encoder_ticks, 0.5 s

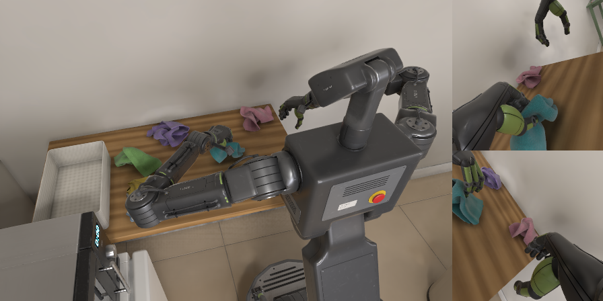R joints 87 43 -93 125 48 -67 66, 448 -68 1019, 8 3 -100, 90 43 8, 57, tips 15 11 124, 21 83 126, 4 83 126, -12 83 122, -28 85 109. L joints 34 72 -48 123 69 -31 2, 440 198 976, 23 -23 -95, -68 66 -32, 5, tips 21 -36 125, 21 -59 126, 4 -55 125, -12 -78 122, -27 -83 109. Torso joints 476. Base. Camera -444 442 1863, 68 -19 -71, -29 -95 -3
3037,2537,994,3475,2591,1286,2797,57,15,11,124,21,83,126,4,83,126,-12,83,122,-28,85,109,2432,2866,1498,3445,2828,1690,2070,5,21,-36,125,21,-59,126,4,-55,125,-12,-78,122,-27,-83,109,476,0,0,2048

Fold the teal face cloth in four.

3037,2537,994,3475,2591,1286,2797,57,15,10,125,21,83,126,4,83,126,-13,83,122,-28,85,109,2370,2934,1484,3456,2862,1809,2021,0,17,-57,116,20,-46,121,5,-49,122,-12,-77,122,-27,-83,109,476,0,0,2048
